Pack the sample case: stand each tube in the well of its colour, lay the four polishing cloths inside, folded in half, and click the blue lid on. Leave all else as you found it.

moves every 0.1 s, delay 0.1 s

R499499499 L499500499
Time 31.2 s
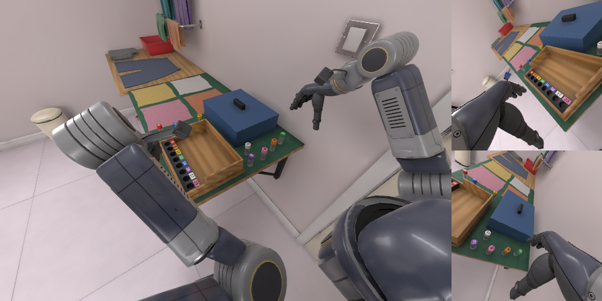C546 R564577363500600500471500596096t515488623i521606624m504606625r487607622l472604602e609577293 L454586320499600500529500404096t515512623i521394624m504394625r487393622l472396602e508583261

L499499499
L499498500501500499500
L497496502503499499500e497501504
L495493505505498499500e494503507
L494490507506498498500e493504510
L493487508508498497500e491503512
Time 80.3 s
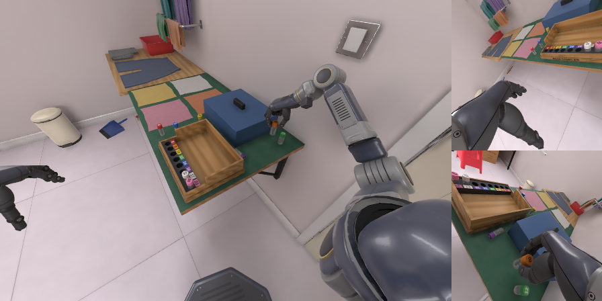C546 R549601383500600500416500554018t515530624i524562626m506564625r490541560l478540555e596585308 L389591299500600500500500400096t515512623i521394624m504394625r487393622l472396602e375583210

R464499497500499500500
R465500497
R465500497500499500500
R465500497
R465499497500499501500e486498511
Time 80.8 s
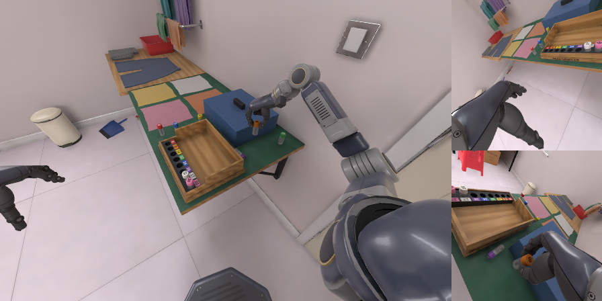C546 R529600382501600500415501552018t515530624i524562626m506564625r490541560l478540555e590584314 L389591299500600500500500400096t515512623i521394624m504394625r487393622l472396602e375583210

R465499497e486496511
R465499497501499500500
R465499496
R465499496500499500500
R465499497
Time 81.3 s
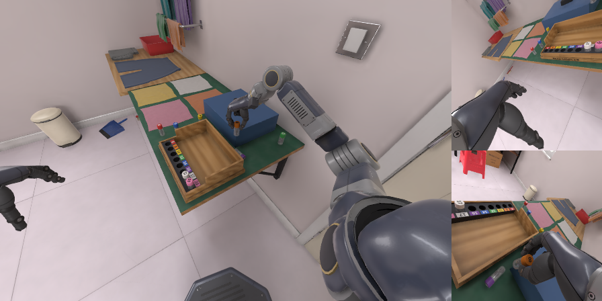C546 R510601381501600500414500551018t515530624i524562626m506564625r490541560l478540555e582583320 L389591299500600500500500400096t515512623i521394624m504394625r487393622l472396602e375584210

R465500498500499501500t501504499
R466500497e480494511
R466499497501499500500e480493510
R466499497501499500500e477493510
R465499497500499500500
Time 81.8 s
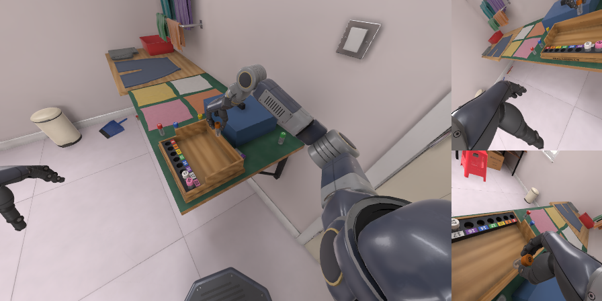C546 R491600380500600500413500549018t515530624i524562626m506564625r490541560l478540555e571580326 L389591299500600500500500400096t515512623i521394624m504394625r487393622l472396602e375583210

R465499497
R465499497501499501500
R466499497501499501500
R466500497500499500500
R465499497500499500500e470490505
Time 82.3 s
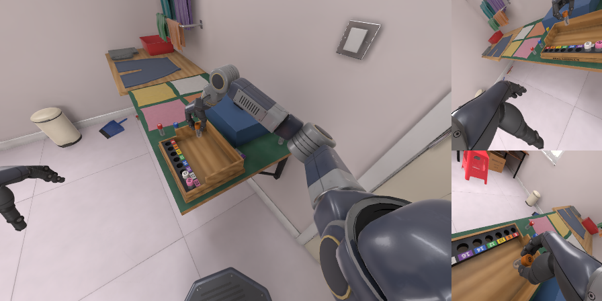C546 R471601379500600500412500548018t515530624i524562626m506564625r490541560l478540555e557577331 L389591299500600500500500400096t515512623i521394624m504394625r487393622l472396602e375583210

R466499497e473490503
R466499497
R466500497500499501500
R466501497
R468504497501499500500
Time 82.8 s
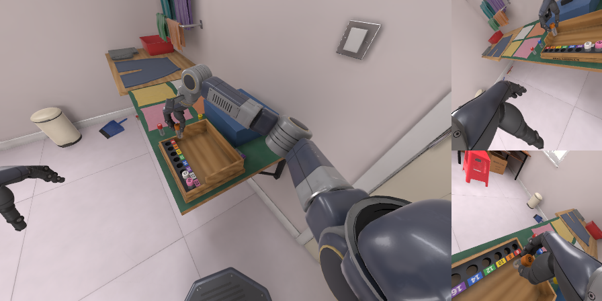C546 R452601379500600500411501546018t515530624i524562626m506564625r490541560l478540555e540572332 L389591299500600500500500400096t515512623i521394624m504394625r487393622l472396602e375583210

R476514497501499500500
R485524498
R494528499
R499526499e499509499
R501520499e501507499
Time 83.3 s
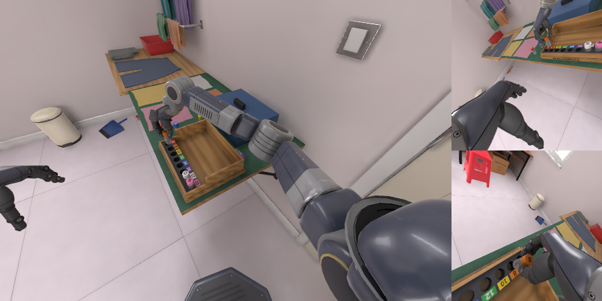C546 R440610378501600500411501545018t515530624i524562626m506564625r490541560l478540555e530575330 L389591299500600500500500400096t515512623i521394624m504394625r487393622l472396602e376583210

R501513499
R501506499
hold
hold
hold
hold
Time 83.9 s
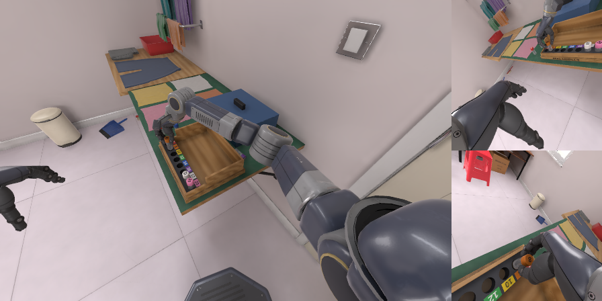C546 R440617378500600500411500545018t515530624i524562626m506564625r490541560l478540555e531578330 L389591299500600500500500400096t515512623i521394624m504394625r487393622l472396602e376584210

hold
R501500499
R501501499
R501503499
R501504499
R502505499
R502505499
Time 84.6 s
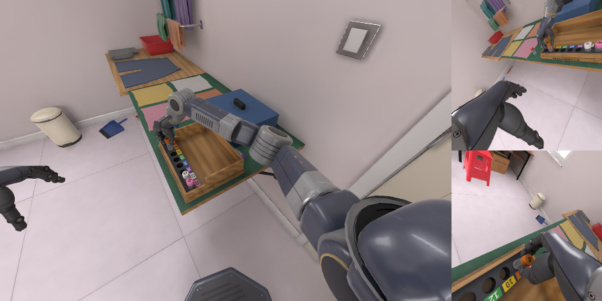C546 R440618378500600500411500545018t515530624i524562626m506564625r490541560l478540555e531579330 L389591299500600500500500400096t515512623i521394624m504394625r487393622l472396602e376584210

R501505499
R501505499
R501506499
R502505500
R501504500
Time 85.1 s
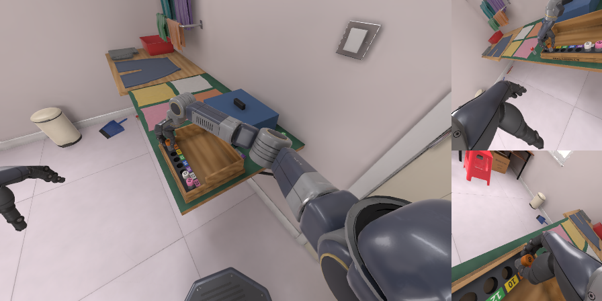C546 R440621378500600500411500545018t515530624i524562626m506564625r490541560l478540555e531580329 L389591299500600500500500400096t515512623i521394624m504394625r487393622l472396602e376584210

R501504499
R501503499
hold
R502500499
R501500499
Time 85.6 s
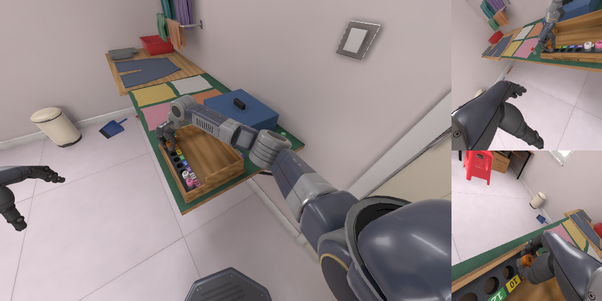C546 R440623378500600500411500545018t515530624i524562626m506564625r490541560l478540555e531581329 L389591299500600500500500400096t515512623i521394624m504394625r487393622l472396602e376584210

hold
Rt500504499m500498499
Rt500502500i500499500m500499500
Rt500499500i500501500m500501500
Rt500498500i500502500m500502500
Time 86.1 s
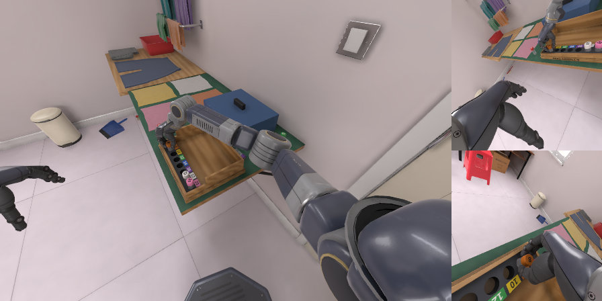C546 R440624378500600500411500545019t515529624i524562626m506564625r490541560l478540555e531581329 L389591299500600500500500400096t515512623i521394624m504394625r487393622l472396602e376584210

Rt500497500i500503500m500503500
Rt500496500i500504500m500504500
Ri500506500r500500502l500500501
Ri500504500m500502500r500499503l500499503
Rr500499504
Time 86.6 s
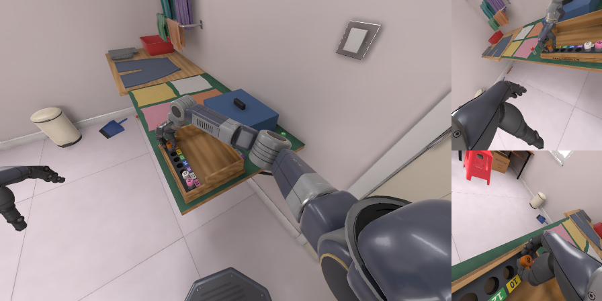C546 R440624378500600500411500545028t515525624i524567626m506568625r490541561l478540555e531581329 L389591299500600500500500400096t515512623i521394624m504394625r487393622l472396602e376584210

Rm500501500l501499503
Rr500500502
Rr500500502
Rl500500501
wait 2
R502492499t500495500i500505500m500505500
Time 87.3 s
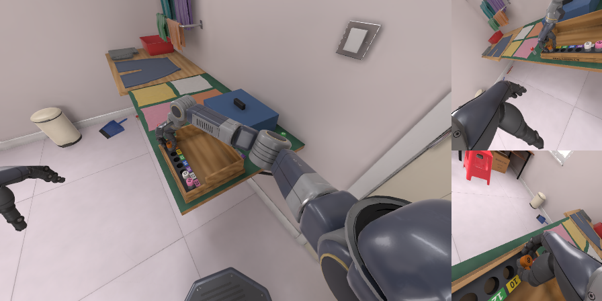C546 R440624378500600500411500545030t515524624i524569626m506570625r491540566l479539560e531581329 L389591299500600500500500400096t515512623i521394624m504394625r487393622l472396602e376584210

R502483499
R501473499
R501467499m500501500
R505466500
R512469501500501500500e507484505
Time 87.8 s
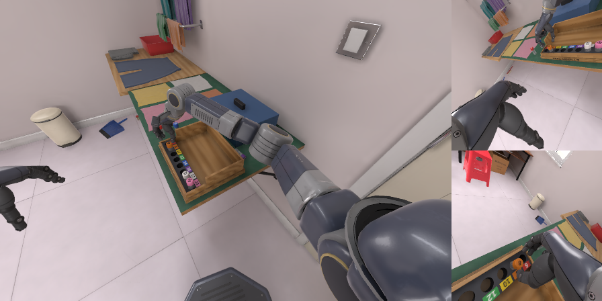C546 R440612378500600500411500545040t515520624i524574626m506574625r491540566l479539560e530577330 L389591299500600500500500400096t515512623i521394624m504394625r487393622l472396602e376584210

R523480502500502500500e519492505
R532491504500503500500e526501504
R536498505499504500500e528506502
R536499504499504500500e528505501
R536500504500504500500
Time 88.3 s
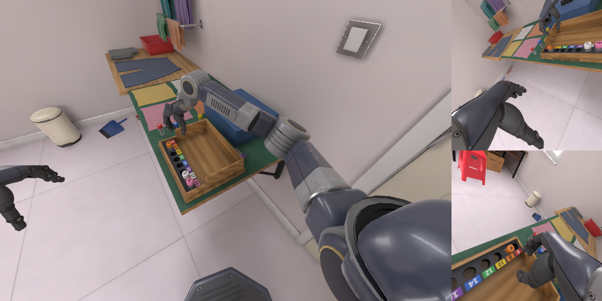C546 R454604380500600500413500550040t515520624i524574626m506574625r491540566l479539560e541574332 L389591299500600500500500400096t515512623i521394624m504394625r487393622l472396602e375583210

R536500504500504500500
R536499504500504500500
R536499504500504500500
R535500504499504500500
R535500505499504500500e524502495
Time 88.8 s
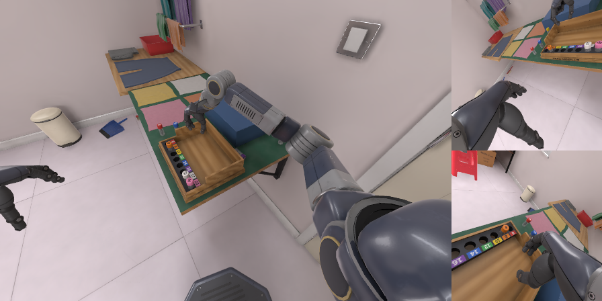C546 R473604382500600501417500556040t515520624i524574626m506574625r491540566l479539560e557578330 L389591299500600500500500400096t515512623i521394624m504394625r487393622l472396602e375583210

R536500505500504500500
R536499504500504500500
R536499504500504500500
R535499504500503499500
R535500504500503499500
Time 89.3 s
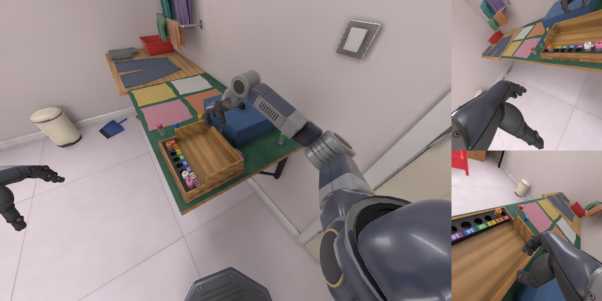C546 R492604385500600500422500563040t515520624i524574626m506574625r491540566l479539560e570581326 L389591299500600500500500400096t515512623i521394624m504394625r487393622l472396602e375583210

R535500504500504500500e520501491
R536499504500504500500
R536499505500504500500
R535500504499504500500
R535500504500504500500
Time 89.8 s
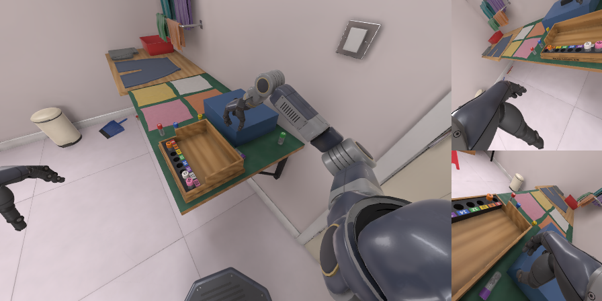C546 R511605387500600500427500568040t515520624i524574626m506574625r491540566l479539560e581583320 L389591299500600500500500400096t515512623i521394624m504394625r487393622l472396602e375583210

R535499504500504500500e516501489
R536499504500504500500e515499490
R536499505500504500500e514500490
R535500504500504500500e512501491
R535500504500504500500e511500491
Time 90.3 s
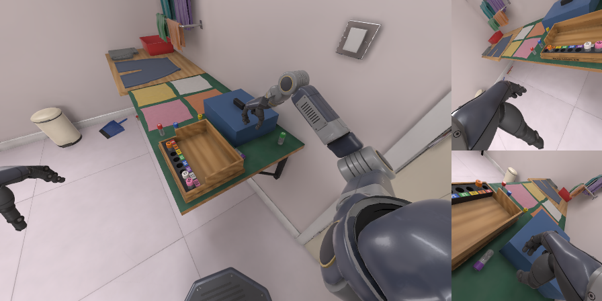C546 R528605389500600500431500573040t515520624i524574626m506574625r491540566l479539560e589584314 L389591299500600500500500400096t515512623i521394624m504394625r487393622l472396602e375584210

R535499504500504500500
R535499504500504500500
R535500504500504500500
R535500504500504500500
R535499504500504500500
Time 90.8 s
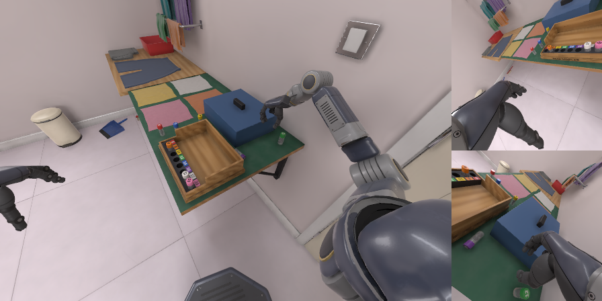C546 R549605392499600500438500578040t515520624i524574626m506574625r491540566l479539560e595585309 L389591299500600500500500400096t515512623i521394624m504394625r487393622l472396602e375584210

R535499504500504499500e509494494
R534501504500504499500
R528511503500503500500
R520521502500502500500
R510529501
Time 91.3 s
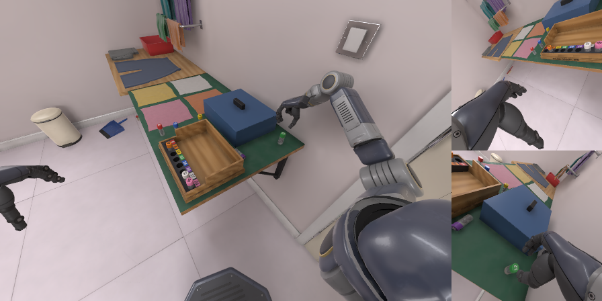C546 R566608394500600500443500582040t515520624i524574626m506574625r491540566l479539560e599584305 L389591299500600500500500400096t515512623i521394624m504394625r487393622l472396602e375583210

R503532500
R500531499
R500527499e498512494
R500520499
R500513499
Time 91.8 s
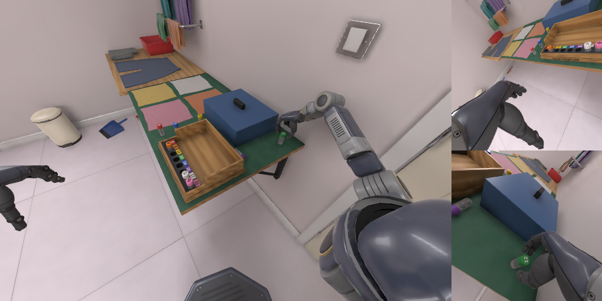C546 R568624394500600499443500582040t515520624i524574626m506574625r491540566l479539560e597592302 L389591299500600500500500400096t515512623i521394624m504394625r487393622l472396602e375583210

R500506499
R500501499
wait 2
Rt500509500i500490500m500492500
R499499500t500512500i500488500m500488500
Rt500502500i500498499m500499500
